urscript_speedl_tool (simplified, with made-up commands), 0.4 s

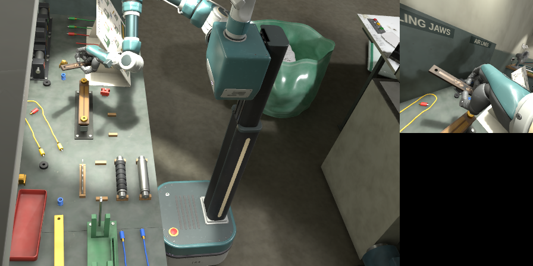R -246 1188 1412, -64 76 -3, -60 -48 64, 7, tips 18 31 107, 18 62 108, 7 45 64, -10 41 58, -22 41 52. Base. Camera 1389, 13 72 69, 98 -18 0

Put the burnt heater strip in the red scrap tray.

speedl(in_tool([0.054, 0.038, 0.024, -0.07, 0.27, -0.09]), a=5)
rq_move(255)
set_thumb([0.000, 0.000, 0.000])
set_index([0.000, 0.000, 0.000])
set_middle([0.000, 0.000, 0.000])
set_ring([0.000, 0.000, 0.000])
set_little([0.000, 0.000, 0.000])
set_base([0.000, 0.000, 0.000])
